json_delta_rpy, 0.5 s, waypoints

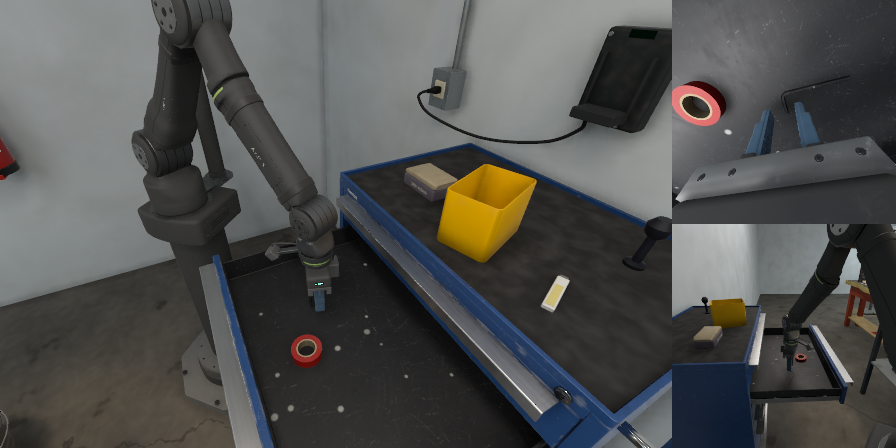R 185 502 31, -1 1 -100, -89 -45 0, 32. Camera 638 704 594, -77 -27 -58, -33 95 -1

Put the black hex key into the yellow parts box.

{"arm": {"position": {"x": -2.7, "y": 0.8, "z": -20.7}, "rotation": {"roll": 0.0, "pitch": -0.5, "yaw": 0.0}, "grip": 0.30}}
